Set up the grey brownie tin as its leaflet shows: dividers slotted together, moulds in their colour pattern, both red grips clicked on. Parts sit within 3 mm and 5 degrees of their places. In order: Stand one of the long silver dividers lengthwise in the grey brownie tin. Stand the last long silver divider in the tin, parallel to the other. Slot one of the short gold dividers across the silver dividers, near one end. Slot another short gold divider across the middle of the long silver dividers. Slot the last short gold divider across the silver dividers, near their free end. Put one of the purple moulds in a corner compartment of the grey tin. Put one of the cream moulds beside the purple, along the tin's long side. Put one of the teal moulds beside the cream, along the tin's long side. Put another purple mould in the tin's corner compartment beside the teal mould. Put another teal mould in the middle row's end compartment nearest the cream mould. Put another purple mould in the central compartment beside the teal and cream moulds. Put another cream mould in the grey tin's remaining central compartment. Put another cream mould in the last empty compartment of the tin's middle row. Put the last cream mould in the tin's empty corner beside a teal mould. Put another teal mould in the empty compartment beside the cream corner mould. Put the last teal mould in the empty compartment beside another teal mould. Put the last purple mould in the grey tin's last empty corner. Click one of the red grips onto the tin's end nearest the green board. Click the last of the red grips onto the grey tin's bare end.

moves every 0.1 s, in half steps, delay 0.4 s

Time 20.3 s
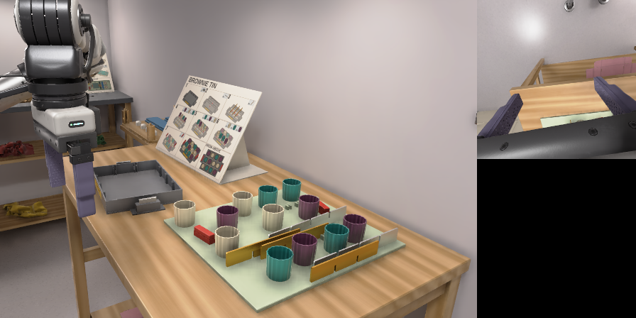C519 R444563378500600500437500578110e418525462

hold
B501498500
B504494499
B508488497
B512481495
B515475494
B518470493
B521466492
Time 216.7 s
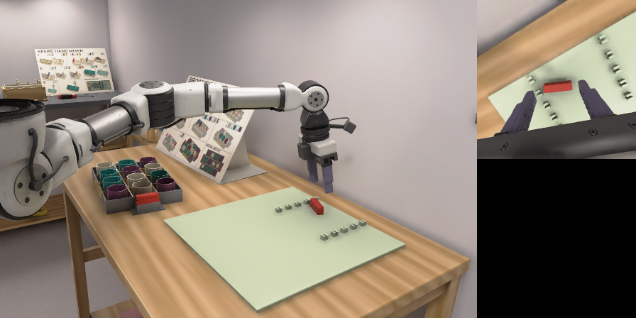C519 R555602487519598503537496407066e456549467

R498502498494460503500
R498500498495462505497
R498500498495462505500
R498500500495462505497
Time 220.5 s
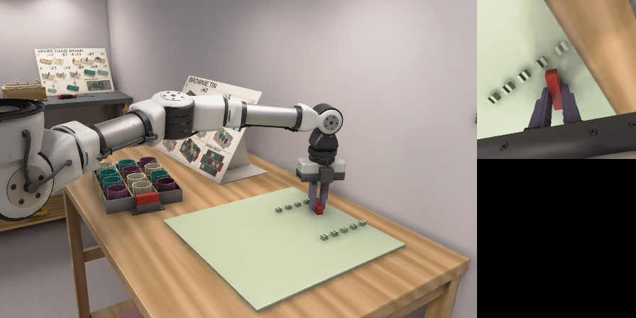C519 R553617486500600500598500520015e466553462

R487426506500504500500
R473430513500508500500
R447448525500514500500
R424470535500520500500
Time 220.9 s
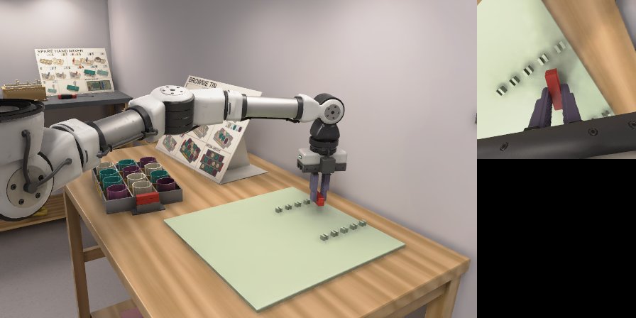C519 R553607486500600500598500519015e466547461

R407488544498524500500e411494543
R401496546498526502500
R399500547498528502500
R399500547500528502500
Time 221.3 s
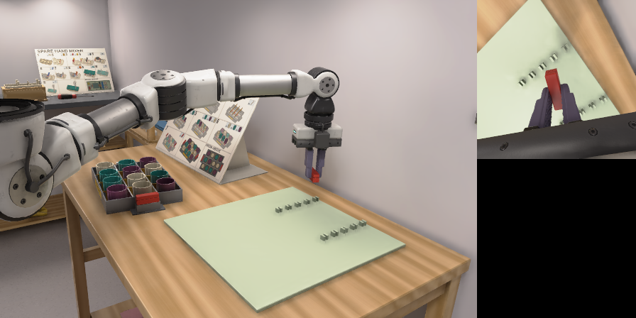C519 R545594489500600501599500512015e456541466

R399500547500526500500
R399500547498526500500
R399500547498526502500
R399500547500526502500
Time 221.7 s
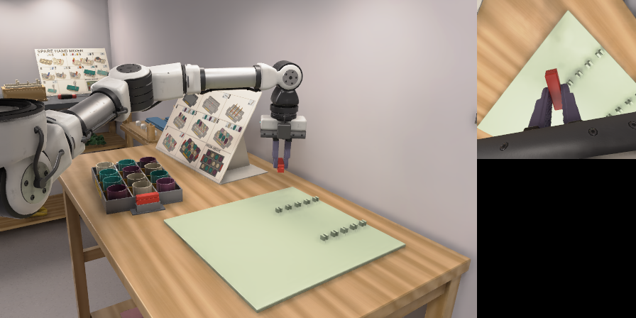C519 R524593499500600500600500492015e435540473

R401500546500528500500
R399500549498528500500
R399502549498526502500
R399502547500526502500
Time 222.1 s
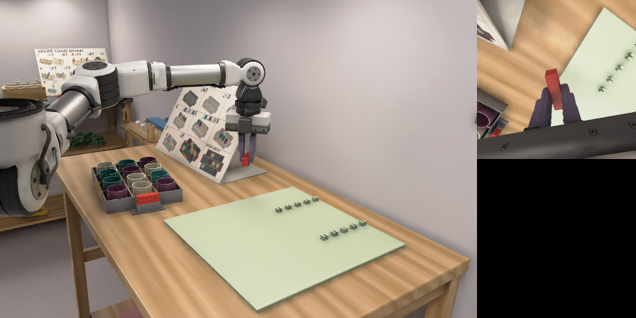C519 R502593509500600500596500473015e417540475

R401500546500526500500
R399500547500526500500
R399500547500528500500
R399500547500528502500
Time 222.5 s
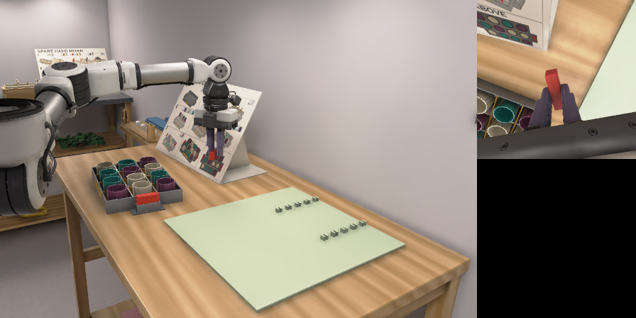C519 R481593519500600500589500454015e402541474

R399500549500526502500
R399500549500526502500
R399500547500526500500
R399500547500526500500
